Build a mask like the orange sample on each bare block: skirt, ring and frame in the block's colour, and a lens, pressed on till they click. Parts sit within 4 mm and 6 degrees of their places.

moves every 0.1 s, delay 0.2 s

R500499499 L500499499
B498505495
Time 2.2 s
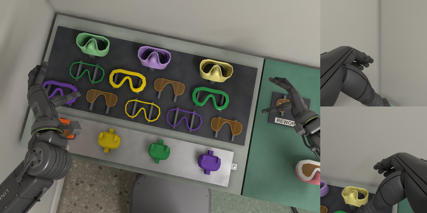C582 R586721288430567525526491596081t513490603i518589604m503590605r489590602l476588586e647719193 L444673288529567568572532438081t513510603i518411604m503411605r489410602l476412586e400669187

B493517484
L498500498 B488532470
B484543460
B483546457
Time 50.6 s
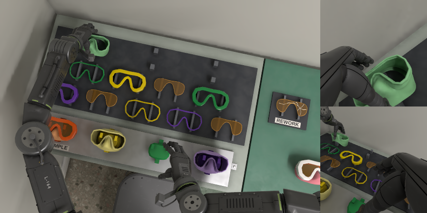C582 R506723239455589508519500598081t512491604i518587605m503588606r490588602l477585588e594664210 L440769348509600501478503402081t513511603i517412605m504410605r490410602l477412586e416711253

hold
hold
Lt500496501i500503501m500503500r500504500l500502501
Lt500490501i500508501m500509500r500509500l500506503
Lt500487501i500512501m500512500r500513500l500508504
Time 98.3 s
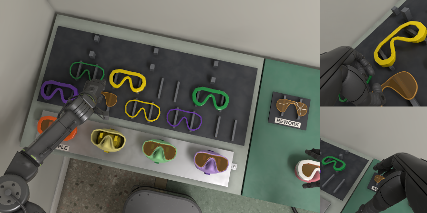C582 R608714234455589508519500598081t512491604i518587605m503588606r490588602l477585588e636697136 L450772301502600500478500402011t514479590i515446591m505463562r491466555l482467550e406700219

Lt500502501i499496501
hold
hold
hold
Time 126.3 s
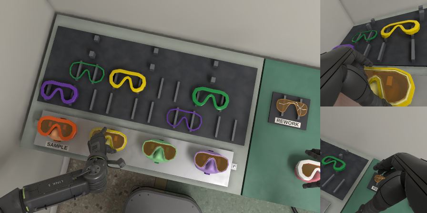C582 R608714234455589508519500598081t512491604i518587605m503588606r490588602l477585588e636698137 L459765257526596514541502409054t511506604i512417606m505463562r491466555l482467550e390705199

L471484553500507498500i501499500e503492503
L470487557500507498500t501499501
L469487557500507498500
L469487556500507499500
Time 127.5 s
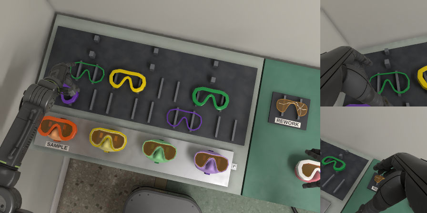C582 R608713234455589508519500598081t512491604i518587605m503588606r490588602l477585588e636698136 L430748312533594503518497402055t512506605i513415605m505463562r491466555l482467550e401698214

L491500516
hold
L500501501500500500500
L500500499
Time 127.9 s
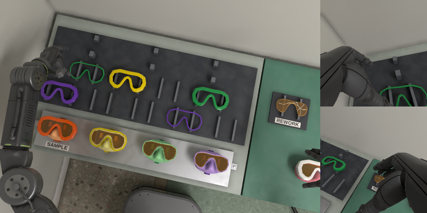C582 R608713234455589508519500598081t512491604i518587605m503588606r490588602l477585588e636698136 L424747323534594502514497401055t512506605i513415605m505463562r491466555l482467550e413702224

hold
hold
R500500499
R500504499e500502500 L500504498e501504501
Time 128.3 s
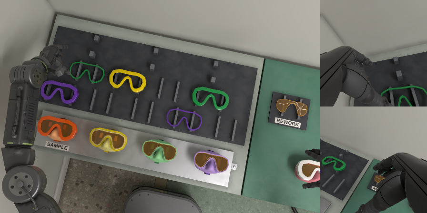C582 R608713234455589508519500598081t512491604i518587605m503588606r490588602l477585588e636698136 L424747324534594502514497401055t512506605i513415605m505463562r491466555l482467550e414702225

R500511499e500509500 L500511498e501510501
R500520499e500516500 L500520498e502518501
R500527499e500522500 L500527499e502524501
R500525499e500522500 L500525499e502524501
R499522499e500521501 L500521499e502523501
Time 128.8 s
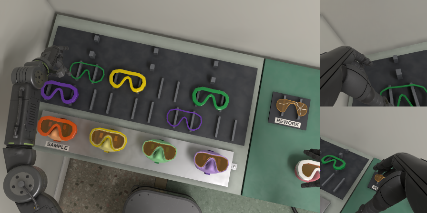C582 R608717234455589508519500598081t512491604i518587605m503588606r490588602l477585588e636700136 L424751324534594502514497401055t512506605i513415605m505463562r491466555l482467550e414705225

R499520498e500520501 L500519498e502522501
R499521498e500521501 L500521498e502523501
R500522499e500522501 L500522499e502523501
R500521499e500522502 L500521499e502523501
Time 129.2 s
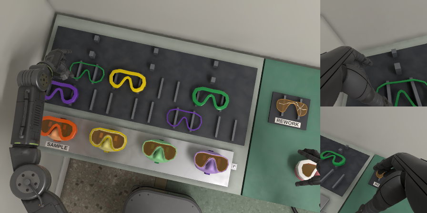C582 R608725234455589508519500598081t512491604i518587605m503588606r490588602l477585588e636708136 L424758324534594502514497401055t512506605i513415605m505463562r491466555l482467550e414713225

R500521499e500522502 L500521499e502523501
R500521499e500522501 L500521499e501523501
R500520499e500520501 L500519499e502522501
R500514499e500517502 L500514499e502518500
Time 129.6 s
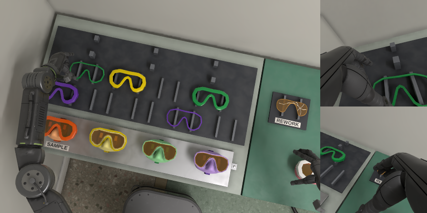C582 R608732234455589508519500598081t512491604i518587605m503588606r490588602l477585588e636716136 L424766324534594502514497401055t512506605i513415605m505463562r491466555l482467550e414721225

Re499511503 Le502511500
L500501498
hold
hold
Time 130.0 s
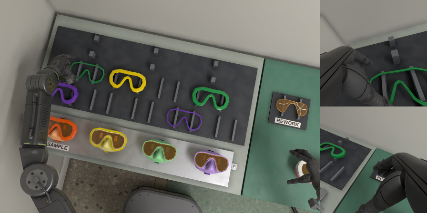C582 R608739234455589508519500598081t512491604i518587605m503588606r490588602l477585588e636723136 L424773324534594502514497401055t512506605i513415605m505463562r491466555l482467550e414727225

hold
hold
L500507499
L500514499501500500500
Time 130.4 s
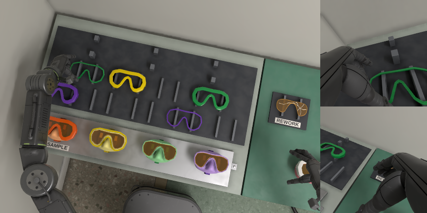C582 R608739234455589508519500598081t512491604i518587605m503588606r490588602l477585588e636723136 L424773324534594502514497401055t512506605i513415605m505463562r491466555l482467550e414727225

L500518498
L500517498
L500514498
L500511499
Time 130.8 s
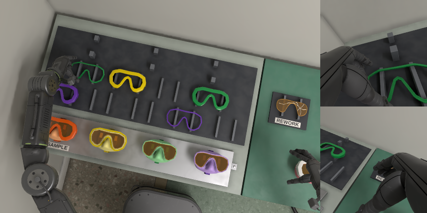C582 R608739234455589508519500598081t512491604i518587605m503588606r490588602l477585588e636723136 L424777324534594503514498401055t512506605i513415605m505463562r491466555l482467550e414729225

L500508499
L500506499
hold
hold
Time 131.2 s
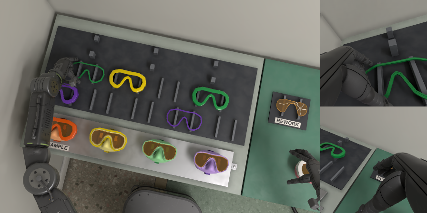C582 R608739234455589508519500598081t512491604i518587605m503588606r490588602l477585588e636723136 L424781324534594503514498401055t512506605i513415605m505463562r491466555l482467550e414731225

hold
Lt500498500i500502500
Lt500492500i500508500
Lt500489500i500511500
Lt500490500i500511500
Lt500499500i500501500
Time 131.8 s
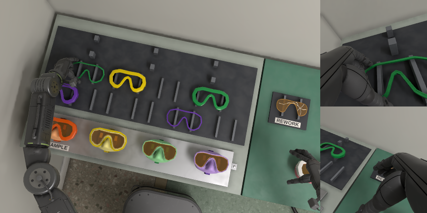C582 R608739234455589508519500598081t512491604i518587605m503588606r490588602l477585588e636723136 L424782324534594503514498401050t513503605i513419606m505463562r491466555l482467550e414732225

Lt500495501i500505501m500500498r500500499l500500499
Lt500490501i500509501m500500497r500500497l500500498
Lt500489501i501511501
Lt500489500i501511500m500500497l501500498
L500496499m500500497r500500498l501500498
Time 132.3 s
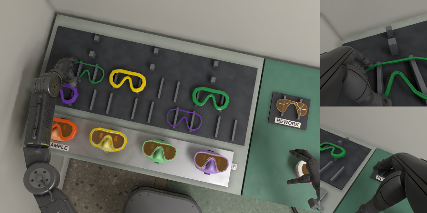C582 R608739234455589508519500598081t512491604i518587605m503588606r490588602l477585588e636723136 L424782324534594503514498401042t513498605i513424606m505463562r491466555l482467549e414732225

L500492498i500510500r500500498
L502484497m500500497r500500498l500500498
L505477494
L515472484m500500498r500500498l500500498
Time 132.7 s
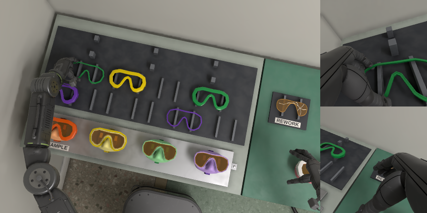C582 R608739234455589508519500598081t512491604i518587605m503588606r490588602l477585588e636723136 L424781324534594503514498401040t513497605i513426606m505463557r492466551l483467547e414731225

L526473471m500500498r500499498
L535478460e468477470
L541484453
L544488451m500499498r500499498l500499499
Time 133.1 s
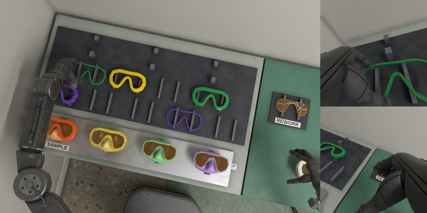C582 R608739234455589508519500598081t512491604i518587605m503588606r490588602l477585588e636723136 L428773320534594503514498401040t513497605i513426606m505463555r492466549l482467545e408726220

L545490451499501500500
L545490451
L545490451
L545490451e493493489
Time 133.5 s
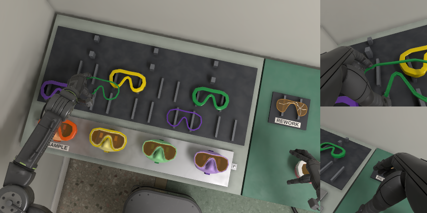C582 R608739234455589508519500598081t512491604i518587605m503588606r490588602l477585588e636723136 L441768306534594504514499401041t513497605i513426606m505462553r492465548l482466544e398721211

L545490451e497493494
L545490451
L544491451499500500500
L544491452
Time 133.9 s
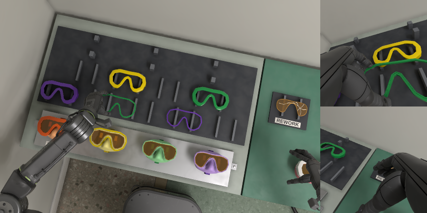C582 R608739234455589508519500598081t512491604i518587605m503588606r490588602l477585588e636723136 L456765289533594504514499401041t513497605i513426606m505462552r492465547l482466543e395719206

L545492452
L545493451e514486513
L545493451e518482516
L542494454
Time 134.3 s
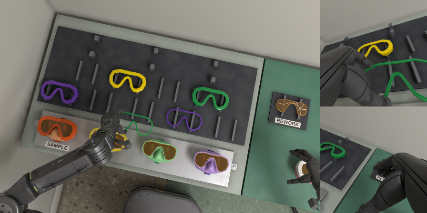C582 R608739234455589508519500598081t512491604i518587605m503588606r490588602l477585588e636723136 L474761270533594504514499401041t513497605i513426606m505462552r492465547l482466543e396717207

L538495459
L529501467
L521505476
L511506486
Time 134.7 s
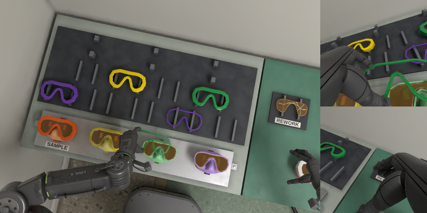C582 R608739234455589508519500598081t512491604i518587605m503588606r490588602l477585588e636723136 L489759254533594504514499401041t513497605i513426606m505462552r492465547l482466543e403711213

hold
hold
hold
L500506500500498498500
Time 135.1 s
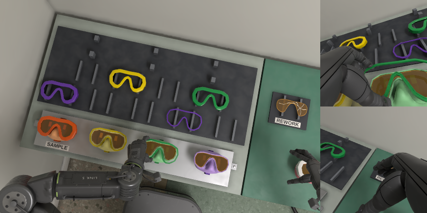C582 R608739234455589508519500598081t512491604i518587605m503588606r490588602l477585588e636723136 L494761248533594503514498401041t513497605i513426606m505462552r492465547l482466543e407709216

L500512501500497495500
L500516500
L499515500
L499512499501499499500
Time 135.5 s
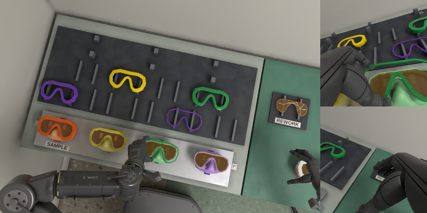C582 R608739234455589508519500598081t512491604i518587605m503588606r490588602l477585588e636723136 L494763249536593504516498401041t513497605i513426606m505462552r492465547l482466543e407711217

L499509499
L500506499
L500505500
Le502498501
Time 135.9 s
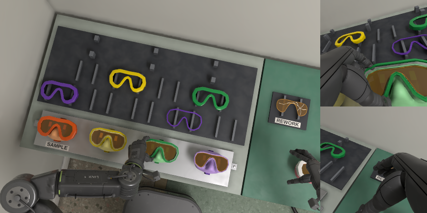C582 R608739234455589508519500598081t512491604i518587605m503588606r490588602l477585588e636723136 L494768249538593505517498401041t513497605i513426606m505462552r492465547l482466543e407714218

hold
L499500499
hold
hold
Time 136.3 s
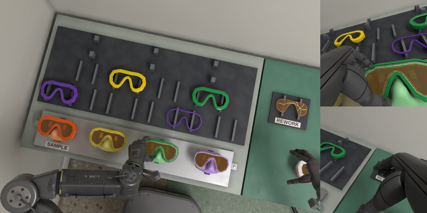C582 R608739234455589508519500598081t512491604i518587605m503588606r490588602l477585588e636723136 L495769249538593504517498401041t513497605i513426606m505462552r492465547l482466543e408713218

Lt500495500i500505500
Lt500501500i500501500
Li500499500
Lt500501500i500498500
Lt500502500i500498500
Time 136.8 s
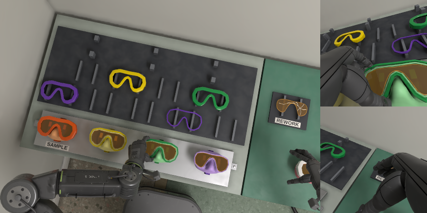C582 R608739234455589508519500598081t512491604i518587605m503588606r490588602l477585588e636723136 L494769249538593504517498401043t512499605i513425606m505462552r492465547l482466543e408713218

Lt500502500i500497500
Lt500504500i500497500
Lt500502500i500496500m500501503r500500501l500500501
Lt500502500i500497500m500501505r500501503l500501503
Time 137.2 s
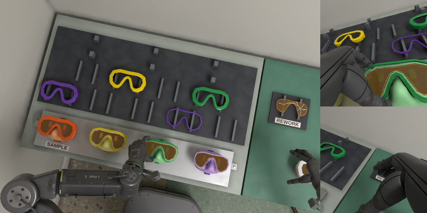C582 R608739234455589508519500598081t512491604i518587605m503588606r490588602l477585588e636723136 L495769249538593505517498401047t512501605i513422606m505462552r492465547l482466543e408713218

Li500498500
L499496499i500499500m500500505r500501505l501501505
L499489499i500499500m500500505r500501504
L502480499500499500500r500500504
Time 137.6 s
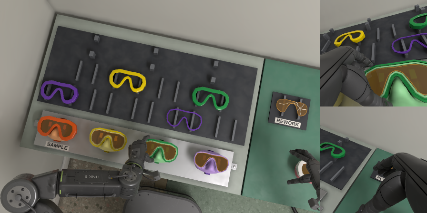C582 R608739234455589508519500598081t512491604i518587605m503588606r490588602l477585588e636723136 L495769249538593505517498401051t512504605i512418606m505463557r492466550l482467546e408713218

L506470498500496502500m500500503r500500502e512474501
L514471495500491504500r500500502l500500501e530460508
L522480493501486506500e550451514
L526494492501483507500e562455517
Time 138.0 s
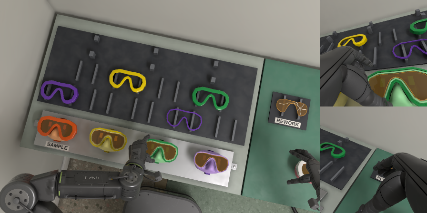C582 R608739234455589508519500598081t512491604i518587605m503588606r490588602l477585588e636723136 L496762249537593505520498402051t512504605i512417606m505463562r492466554l482467549e408710217

L525504493501483507500e566462514
L519507494501487505500e553472508
Le532484503
hold
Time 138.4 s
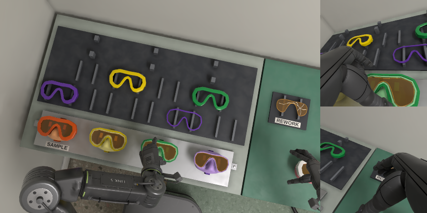C582 R608739234455589508519500598081t512491604i518587605m503588606r490588602l477585588e636723136 L504760246527595512538501408051t512504605i512417606m505463562r492466555l482467550e427694222

L499500499500499500500
hold
L499500499
hold
